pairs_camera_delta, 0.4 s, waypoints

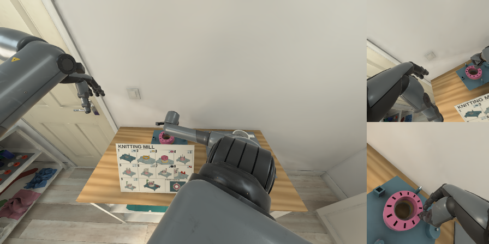R -79 67 884, 1 79 62, -2 -62 79, 0, tips 24 35 124, 25 59 125, 6 44 75, -13 41 67. L -347 -82 474, -1 74 67, 15 66 -74, 96, tips 17 13 122, 29 -106 123, 6 -107 125, -18 -107 121. Base. Head -58 42. Camera 1587, 0 -74 -67

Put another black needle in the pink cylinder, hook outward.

R: position x=+5 y=-27 z=-25 rotation rx=+0.1 ry=-2.3 rz=-1.9 grip=+1 thumb thumb_x=+0 thumb_y=-1 thumb_z=+0 index index_x=+0 index_y=+0 index_z=+0 middle middle_x=+0 middle_y=+0 middle_z=+0 ring ring_x=+0 ring_y=+0 ring_z=-1 | L: position x=+0 y=+0 z=+0 | base forward=+0 left=+0 turn_left=+0.0
